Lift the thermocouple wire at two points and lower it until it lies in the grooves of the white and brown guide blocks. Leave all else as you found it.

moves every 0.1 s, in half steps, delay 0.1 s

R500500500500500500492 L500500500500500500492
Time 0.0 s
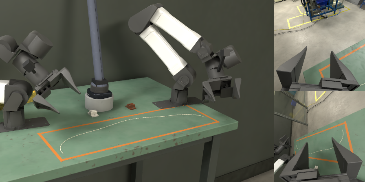C519 R462594478575559470435556449075 L577598519512554416402521500075

R501500498499502502500 L494500500503506497500
R502502499503508503492 L485498502507516490492
R506506502509512507500 L476492506512530480500
R509504505510514507491 L467488505513540475491
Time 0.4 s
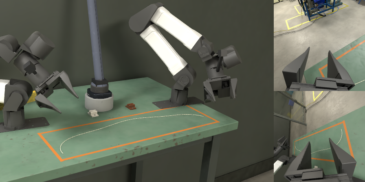C519 R462597478570564470430554453059 L574599519507557418405528511059

R510502507515516506500 L461488506512546472500
R512502508517518507492 L456490508512548472492
R512504508516520509500 L456494508512550472500
R513504506516520509492 L458496509513552470492
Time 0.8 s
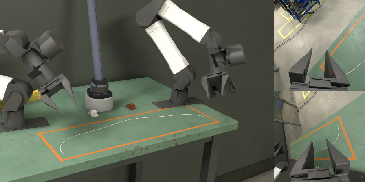C519 R463601477560574471421552468042 L566598522493564424421542544042

R510506507517518507500 L460498509513554470500
R510506507517518507492 L460498509513556470492
R512506510516518509500 L460500509511556470500
R514504508514520508492 L461502512511556470492
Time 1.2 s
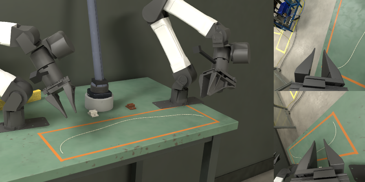C519 R463603477551581473414548481026 L560598523481571433448551568026

R512506510515520506500 L463504514509558469500
R510508509516520509500 L465504513508558471500
R510508509516518509500 L466506511506560471500
R512508508514518508500 L466508509506560471500
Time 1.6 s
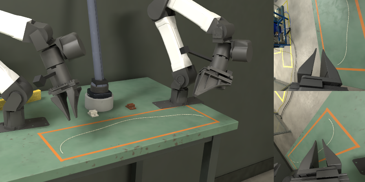C519 R464606478540588476409541498018 L553599526472579445489554584018

R511510505514518510500 L468508512504562470500
R509508505516520511500 L467508514504564470500
R509508505516520509500 L469510514502564471500
R507508504514520508500 L471510515502564471500
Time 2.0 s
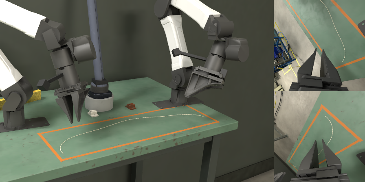C519 R465609479531593480407534512018 L547601528468586460535550579018

R505512504514520510500 L473510515501566473500
R505508505514518510500 L473510513501566473500
R505508505515518513500 L476512512501566473500
R505510505515520513500 L476510512499566475500
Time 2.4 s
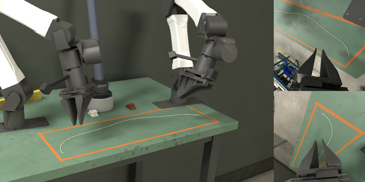C519 R467611480524596485407527526018 L543604531469591474574540554018

R505512505513520512500 L478510512499568475500
R505510505513520512500 L476512512499570475500
R503510505515520513500 L478512511501570475500
R503512505515520513500 L478514511498572477500
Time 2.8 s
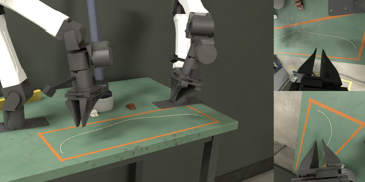C519 R468613481517598491410520540018 L539606532475596486595527513018

R503512505513518512500 L481516509498572479500
R501512504513518514500 L479516509498572479500
R501512504513520512500 L480516505496572478500
R500512506515520513500 L481516501495572480500
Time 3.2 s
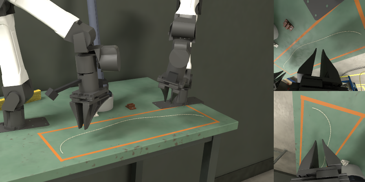C519 R470615483511599496415512551018 L536609533484599497593514466018

R500512506515520513500 L480518498495574480500
R500512506513520514500 L480520496493574479500
R500512506513518514500 L481520495492572483500
R500510506513518512500 L483518495494566486500
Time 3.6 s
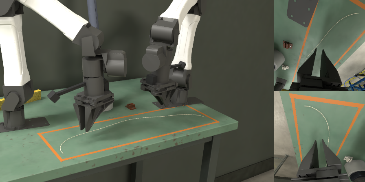C519 R471618485505600504422501563018 L532613533497600501561503421018

R502506507512514510500 L490518499497552487500
R500504506509512507500 L495516503499536487500
R500502506505508505500 L498512501500522492500
L498510499499512496500
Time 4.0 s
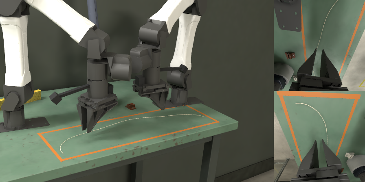C519 R471619487503600508427496568018 L530615532503600501539500408018

hold
R499500510503502503500
hold
hold
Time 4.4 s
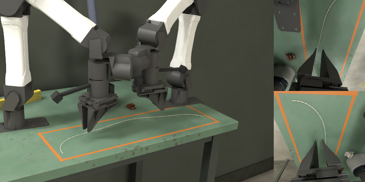C519 R471619489502600509428495569018 L530615532504600501537500407018

R498498516504502501500 L498508499
R498504529505508495500 L487514501499506502500
R499510539507510490500 L481516503501506504500
R497510532507508490500
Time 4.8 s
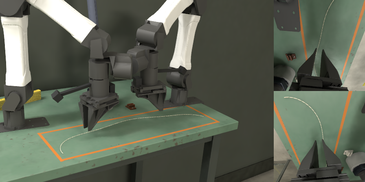C519 R472620493503600509430496571018 L529616532503600501535500406018

R498504516506504493500
hold
R502498507 L497508503
hold
R503498505503500497482 L499506504502500501482
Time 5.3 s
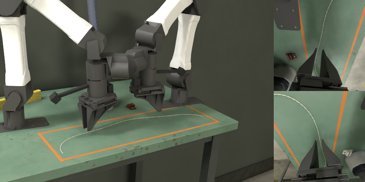C519 R471621496506599511432496573018 L528616532502600501535500406018

R504498501 L501506502
R506498500 L503508503
R506498500 L503508503
hold
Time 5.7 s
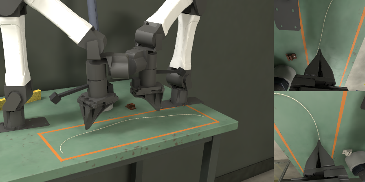C519 R471621496506599511432496573000 L528617532502600501534500406000

hold
R506502502504506493518 L495510503499506504518
R503506503508510488500 L489516503498510508500
R501510502508508488500 L491526504498510506500
